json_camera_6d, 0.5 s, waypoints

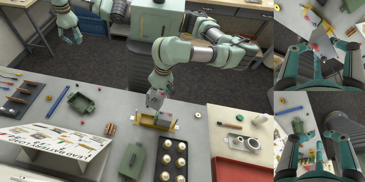R -321 -262 760, -2 58 82, 85 -42 32, 27, tips 0 -22 146, 19 11 147, -19 10 146. L 89 13 640, -2 57 82, -55 68 -48, 37, tips 0 40 147, 11 -17 141, -11 -16 141. Base. Camera 776, 2 -57 -82
{"right": {"position": [-0.321, -0.262, 0.760], "rotation": [-0.532, -0.699, 0.477, 0.846, -0.425, 0.322], "gripper": 0.027, "thumb": [0.000, -0.022, 0.146], "index": [0.019, 0.011, 0.147], "middle": [-0.019, 0.010, 0.146]}, "left": {"position": [0.089, 0.013, 0.640], "rotation": [0.837, 0.457, -0.302, -0.547, 0.682, -0.485], "gripper": 0.037, "thumb": [0.000, 0.040, 0.147], "index": [0.011, -0.017, 0.141], "middle": [-0.011, -0.016, 0.141]}, "base": [0.000, 0.000, 0.000]}

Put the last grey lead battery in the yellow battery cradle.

{"right": {"position": [-0.321, -0.263, 0.760], "rotation": [-0.533, -0.700, 0.476, 0.846, -0.425, 0.322], "gripper": 0.027, "thumb": [0.000, -0.022, 0.146], "index": [0.020, 0.011, 0.146], "middle": [-0.019, 0.011, 0.147]}, "left": {"position": [0.056, 0.057, 0.693], "rotation": [0.974, 0.195, -0.113, -0.224, 0.794, -0.565], "gripper": 0.022, "thumb": [0.000, 0.006, 0.133], "index": [0.005, 0.006, 0.133], "middle": [-0.005, 0.006, 0.133]}, "base": [0.000, 0.000, 0.000]}
